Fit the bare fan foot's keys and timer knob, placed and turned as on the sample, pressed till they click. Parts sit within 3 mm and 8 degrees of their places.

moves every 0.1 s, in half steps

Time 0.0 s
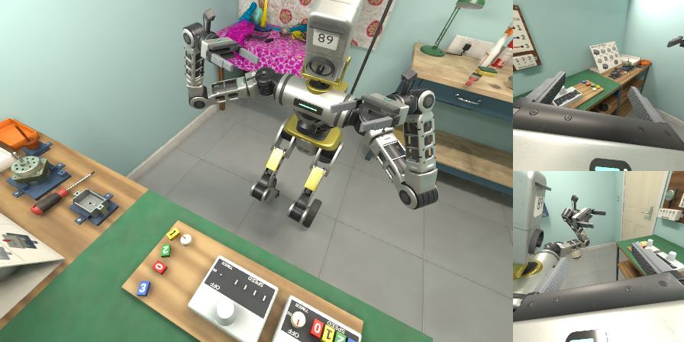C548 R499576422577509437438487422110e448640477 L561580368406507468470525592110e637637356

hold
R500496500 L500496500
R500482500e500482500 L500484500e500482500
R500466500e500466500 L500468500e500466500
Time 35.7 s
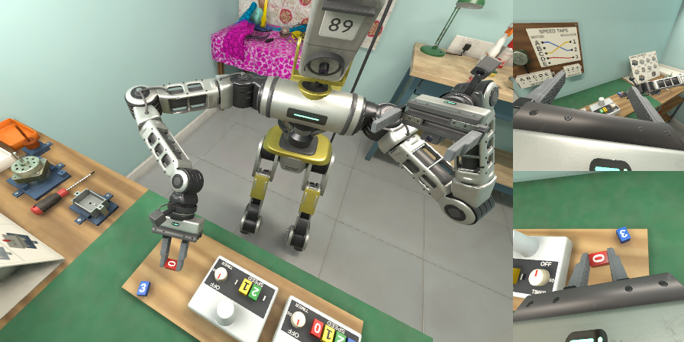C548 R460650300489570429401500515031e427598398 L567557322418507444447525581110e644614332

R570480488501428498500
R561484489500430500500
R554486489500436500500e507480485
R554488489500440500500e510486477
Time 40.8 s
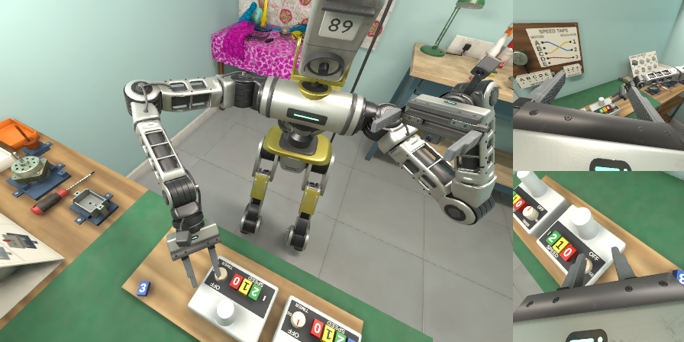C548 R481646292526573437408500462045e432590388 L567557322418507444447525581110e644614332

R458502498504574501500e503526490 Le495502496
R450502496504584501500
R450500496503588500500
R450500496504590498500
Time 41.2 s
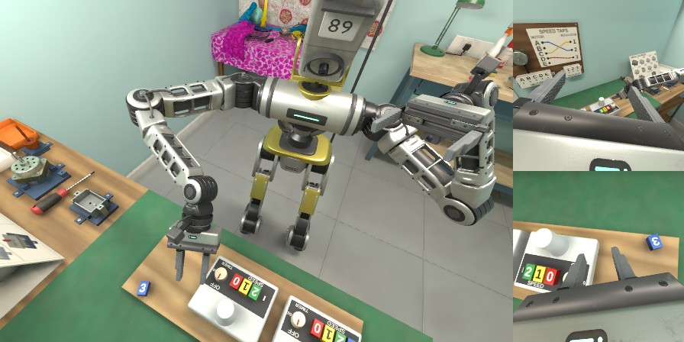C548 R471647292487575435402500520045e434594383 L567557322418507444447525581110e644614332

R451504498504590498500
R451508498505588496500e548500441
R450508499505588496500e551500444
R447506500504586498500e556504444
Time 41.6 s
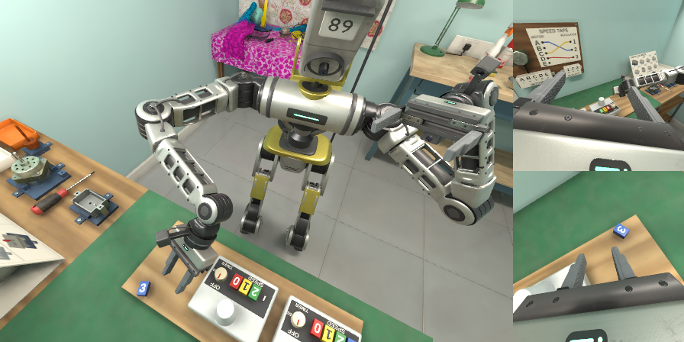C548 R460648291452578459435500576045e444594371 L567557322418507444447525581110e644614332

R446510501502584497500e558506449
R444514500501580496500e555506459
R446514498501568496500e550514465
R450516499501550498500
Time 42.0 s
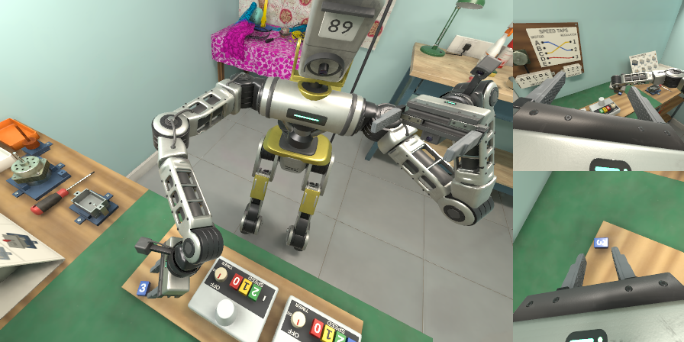C548 R450650291440579489483500599045e456596361 L567557322418507444447525581110e643614332

R464522500500528500500
R480522500500512500500
hold
hold
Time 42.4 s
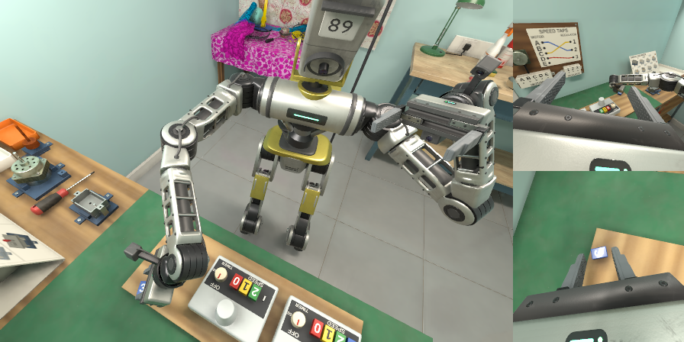C548 R443654291440580502502499600045e460599359 L567557322418507444447525581110e644614332

hold
hold
R493516499
R488532499
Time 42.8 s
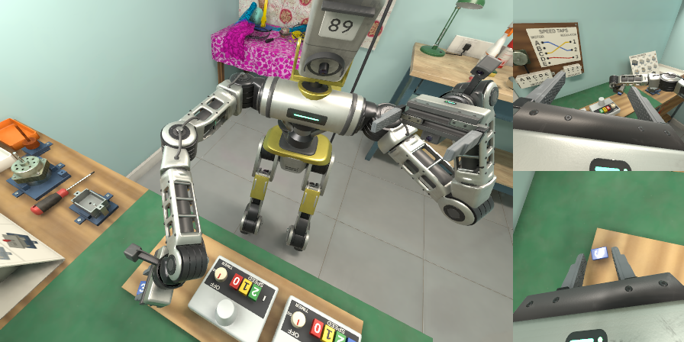C548 R443657291440580502502500600045e460600359 L567557322418507444447525581110e644614332

R486536499
R488530499498500499500
R492520501
R494510501
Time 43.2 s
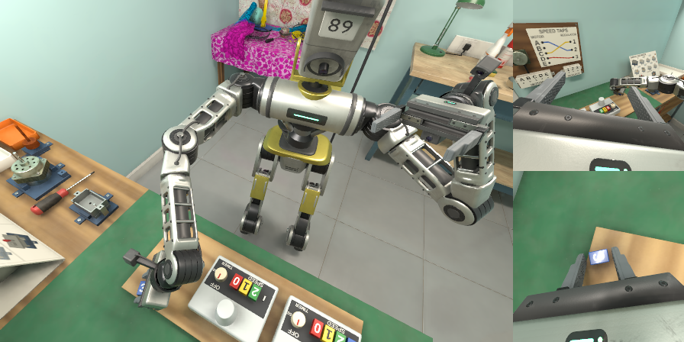C548 R440662291440580501502500600045e460603359 L567557322418507444447525581110e644614332

R497504500
R500502500
hold
R500500500500500500460
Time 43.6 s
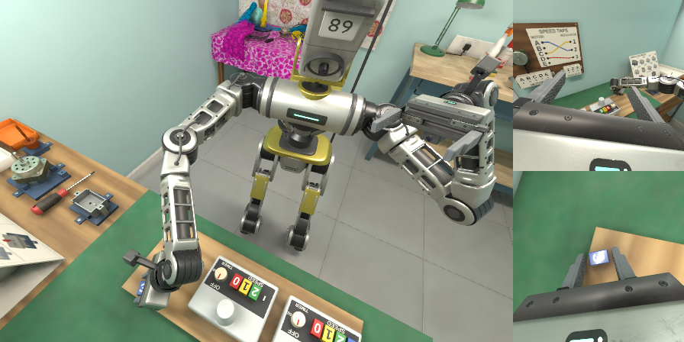C548 R440663291440580501502500600045e460604359 L567557322418507444447525581110e644614332

R500500500500500500460
R500500500500500500460
R500500500500500500490
R500500500500500500490
R500500500500500500490
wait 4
R500482500
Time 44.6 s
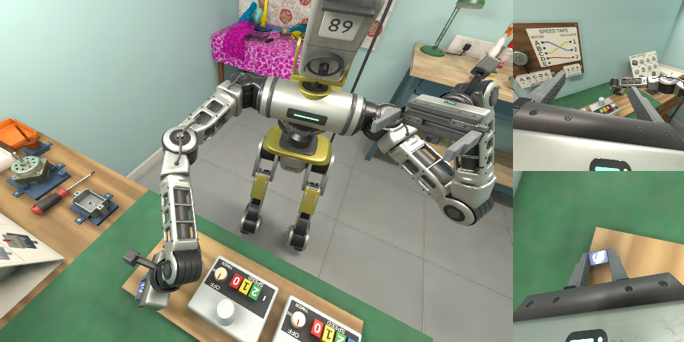C548 R440663291440580501502500600031e460604359 L567557322418507444447525581110e644614332

R503460500500498500500
R517434498500484500500
R532418497500468500500
R551424496500448500500
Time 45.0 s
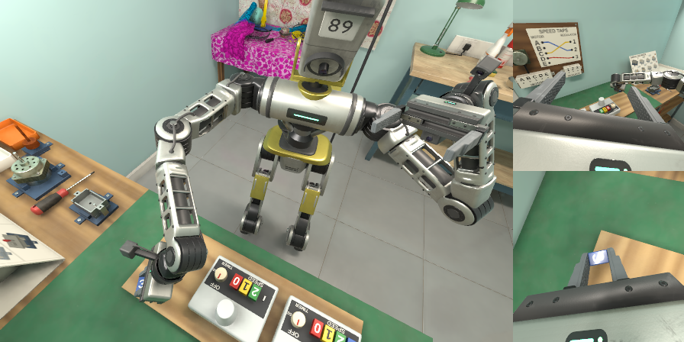C548 R444650290440580494490500599031e455596362 L567557322418507444447525581110e644614332

R565442495500434500500
R569458493500426500500
R572468492500422500500
R573476494500420500500
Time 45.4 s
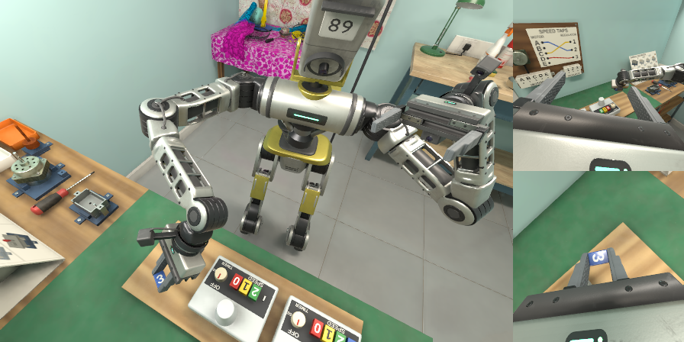C548 R458639289452580464440500580031e446589370 L567557322417507444447525581110e644614332

R573480494500418500500
R572486492501418498500
R572490492501418498500e478498526
R572494492500416500500e481502521
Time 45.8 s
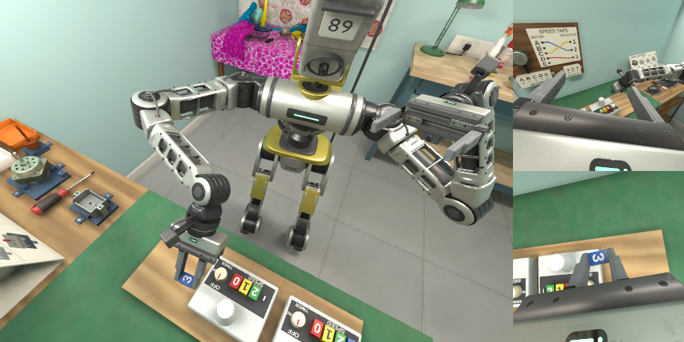C548 R474636288482580443405500530031e440589376 L567557322417507444447525581110e643614332

R573494494500416500500e487508513
R573498494500416500500e496514502
R575500492500416500500e505514494
R577504492500418500500e513520483
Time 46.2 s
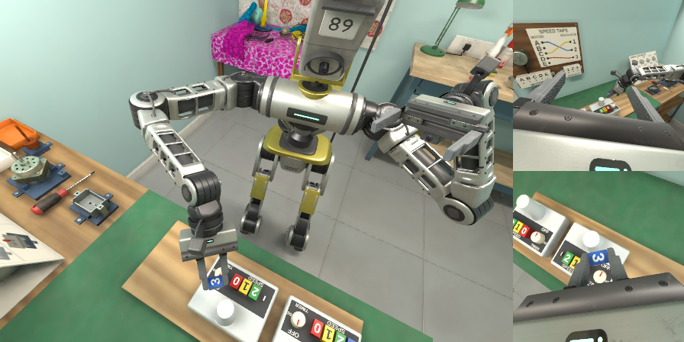C548 R491635286519580443405500468031e439591377 L567557322418507444447525581110e643615332

R579506493500420500500
R582512493498422499500
R585522492497426500500
R579536493499442502500
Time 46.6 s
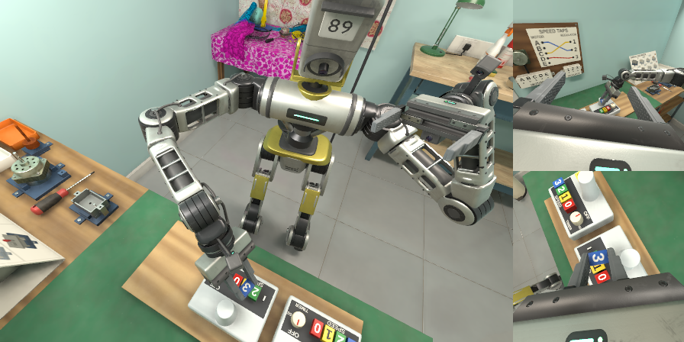C548 R508638285548580463438500421031e447598368 L567557322418507444447525581110e644614332

R565546495499460502500
R537546498500478500500
R513536500
R503520500
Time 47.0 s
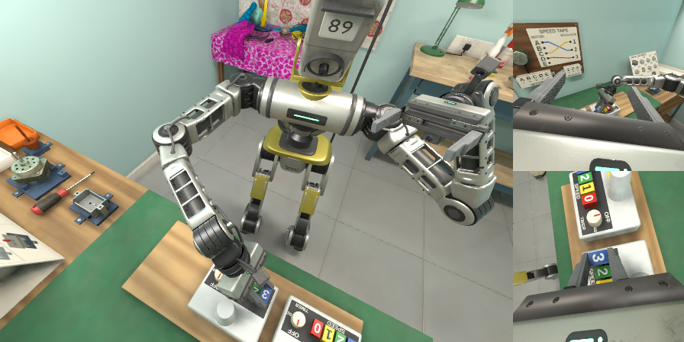C548 R517647284554580473454501411031e454604363 L567557322418507444447525581110e644614332

hold
hold
hold
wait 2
R500508500
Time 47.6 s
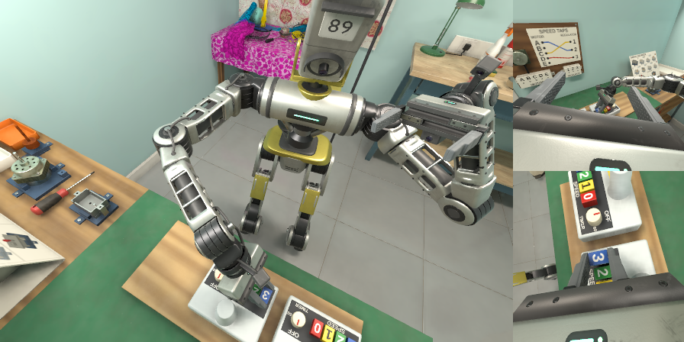C548 R518648284554580473454500411031e454604363 L567557322418507444447525581110e644614332

R500516500
R500518500
R500516500
R500516500
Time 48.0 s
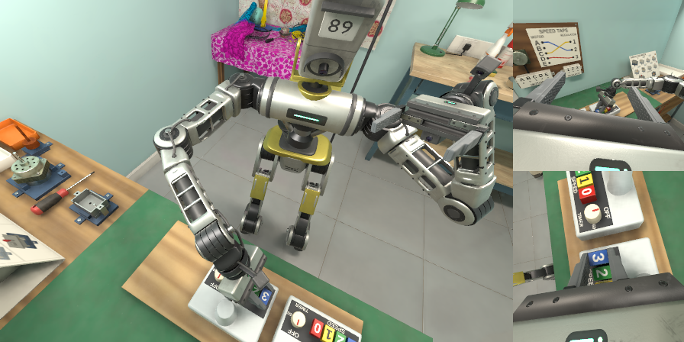C548 R518651284554580473454500411031e455606363 L567557322418507444447525581110e644614332

R500516500
R498520499
R500522500
R500528500
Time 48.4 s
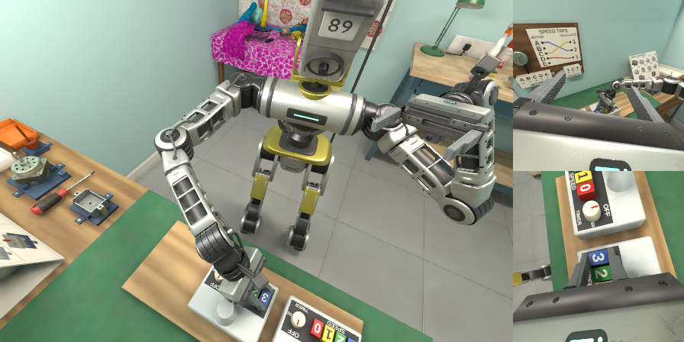C548 R518653284554579472454500411031e455607363 L567557323418507444447526581110e644614332

R500532500
R500532500
hold
R500520500
R500508500
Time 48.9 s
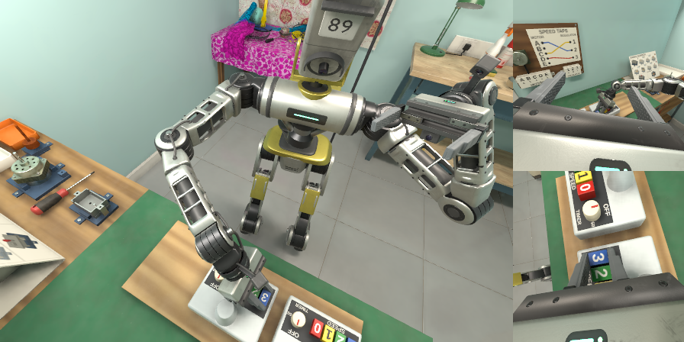C548 R518654284554579472454500411031e455608363 L567557323418507444447526581110e644615332

R500500500
R500494500
hold
R500492500
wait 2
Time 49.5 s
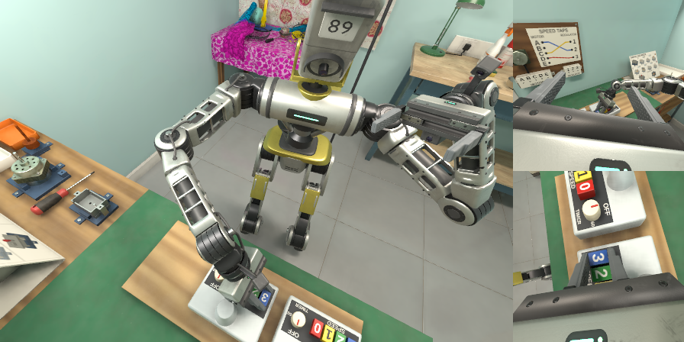C548 R518654284553580473454500411031e455607363 L567557322418507444447525581110e644614332

R500496500
R500500500500500500510
R500500500500500500509
hold
hold
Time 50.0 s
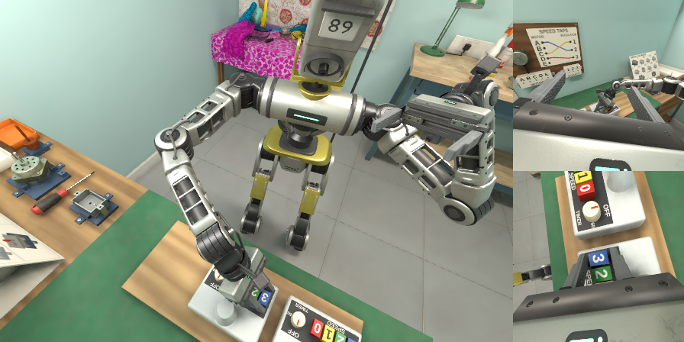C548 R518653284554580472454500411040e455607363 L567557322418507444447525581110e644614332

R497502500
R499488502
R499468502
R497438510498506499500
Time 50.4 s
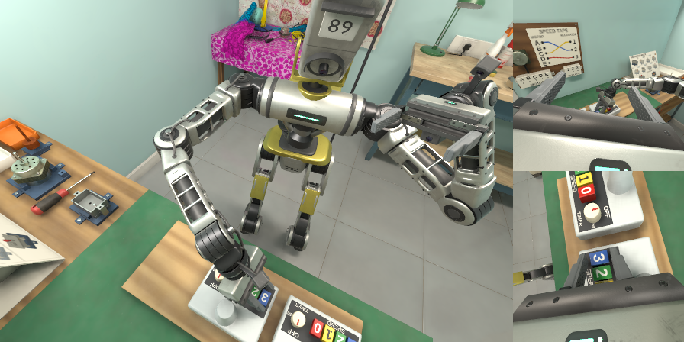C548 R518650284553580472454500411040e454605363 L567557322418507444447525581110e644614332

R493414522496516495500
R488404539495526494500
R485408552495532494500
R483424558495528494500
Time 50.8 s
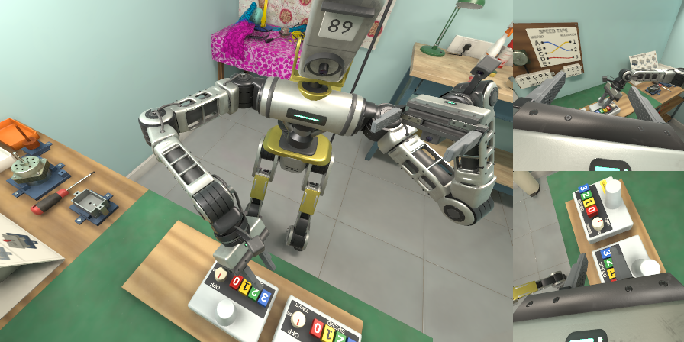C548 R515631292550577460439499421040e444595371 L567557322417507444447525581110e644614332

R486440555498522493530e458462551
R489460540498512496500
R493478525498506499500
R496492512501502498500
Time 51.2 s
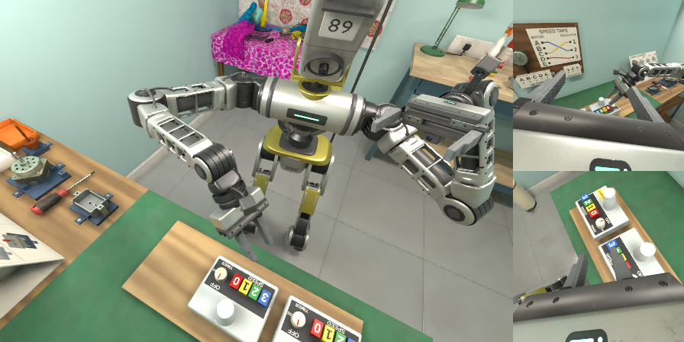C548 R512621301548574453431499428040e438590379 L567557322417507444447525581110e644614332

hold
hold
hold
hold
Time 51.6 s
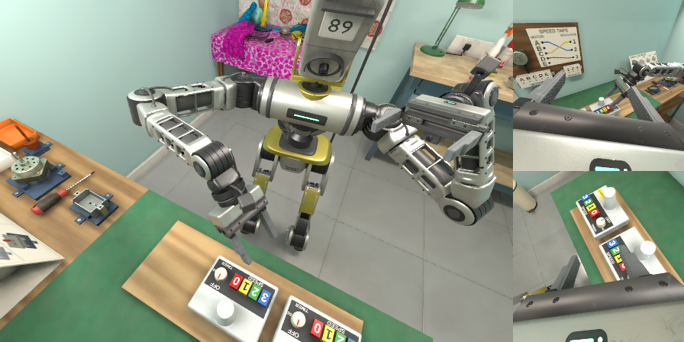C548 R512621301548574453431500428070e437590380 L567557322418507444447525581110e644614332

hold
hold
hold
hold
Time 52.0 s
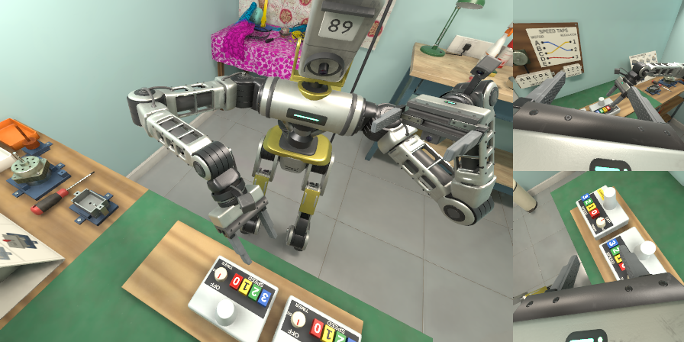C548 R512621301548574453431500428070e437590379 L567557322418507444447525581110e644614332

hold
hold
hold
hold
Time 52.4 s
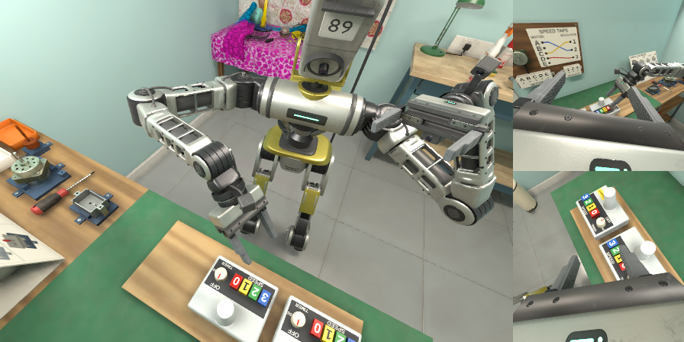C548 R512621301548574453431500428070e437590379 L567557322418507444447525581110e644614332

done
